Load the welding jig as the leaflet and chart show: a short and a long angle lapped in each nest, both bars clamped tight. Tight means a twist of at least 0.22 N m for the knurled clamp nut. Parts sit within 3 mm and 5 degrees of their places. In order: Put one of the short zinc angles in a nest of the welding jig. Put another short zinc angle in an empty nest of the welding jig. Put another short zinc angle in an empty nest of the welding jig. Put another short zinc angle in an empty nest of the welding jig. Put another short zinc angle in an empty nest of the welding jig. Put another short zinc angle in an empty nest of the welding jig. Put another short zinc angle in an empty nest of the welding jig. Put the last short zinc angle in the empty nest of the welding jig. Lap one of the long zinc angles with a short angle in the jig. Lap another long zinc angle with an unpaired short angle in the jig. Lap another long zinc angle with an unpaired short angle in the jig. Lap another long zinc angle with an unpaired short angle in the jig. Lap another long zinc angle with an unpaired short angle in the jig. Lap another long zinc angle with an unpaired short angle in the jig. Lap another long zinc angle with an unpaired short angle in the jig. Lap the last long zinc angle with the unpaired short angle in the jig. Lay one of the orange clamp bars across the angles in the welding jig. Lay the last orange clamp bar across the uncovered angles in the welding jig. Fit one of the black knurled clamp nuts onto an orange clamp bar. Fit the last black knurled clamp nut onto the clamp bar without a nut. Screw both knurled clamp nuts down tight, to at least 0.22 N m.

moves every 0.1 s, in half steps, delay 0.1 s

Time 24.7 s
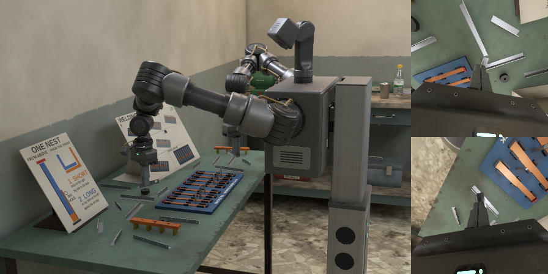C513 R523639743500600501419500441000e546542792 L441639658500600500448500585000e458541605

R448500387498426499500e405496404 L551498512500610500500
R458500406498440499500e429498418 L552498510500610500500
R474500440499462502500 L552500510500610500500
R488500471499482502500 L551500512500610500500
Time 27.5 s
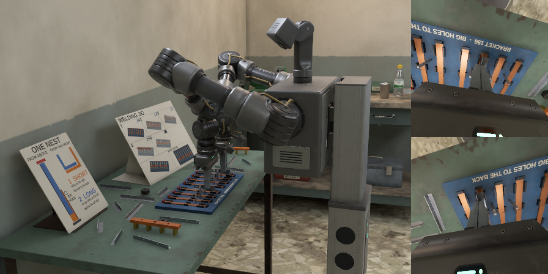C513 R510648717500600500467500406000e520549768 L494648670501600500467500406000e468535634

hold
hold
hold
R503506499 L501506498
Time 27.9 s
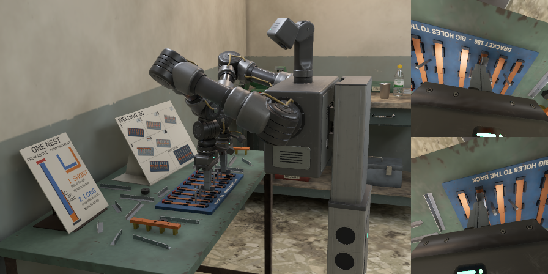C513 R510648717500600500468500405000e520549769 L494648670500600500467500406000e468536634

R503512499 L501514498
R502518501 L500520500
R500518500 L499518502
R503516499 L502514501500502500500
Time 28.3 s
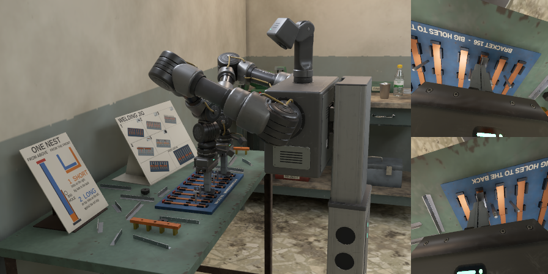C513 R511650717500600500468500405000e519551769 L494651670500600500467500405000e467538635

R503512499 L503510499
L503508497
R500504500 L503504499
R500502500
